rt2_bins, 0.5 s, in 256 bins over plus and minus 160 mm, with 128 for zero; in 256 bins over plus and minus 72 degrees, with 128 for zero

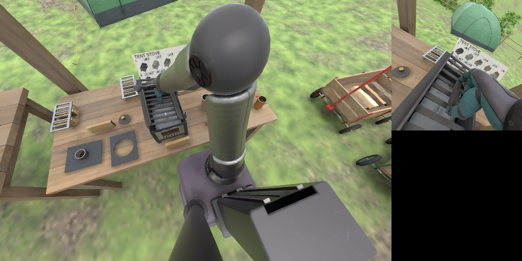R 510 173 255, 7 18 -98, 100 0 7, 40, tips 16 9 125, 16 83 126, 6 45 62, -10 43 56, -22 42 51. Base. Camera 1 135 802, 41 -14 -90, -32 -95 0

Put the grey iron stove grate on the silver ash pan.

0 127 126 113 130 127 128 189 128 128 128 128 128 128 128 128 128 128 128 128 128 128 128 128 128 128
